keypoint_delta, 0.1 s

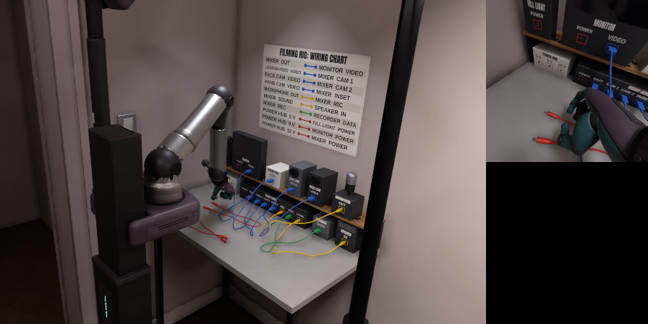R -77 806 1708, -33 91 25, 68 5 73, 11, tips 17 28 107, 17 66 108, 6 43 74, -10 40 66, -21 39 59. Base. Camera 858, 2 34 94, 100 -5 0

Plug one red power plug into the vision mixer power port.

R498507498506501506513498512t500500500i500500500m500500500r499500500l500500499 B500500500
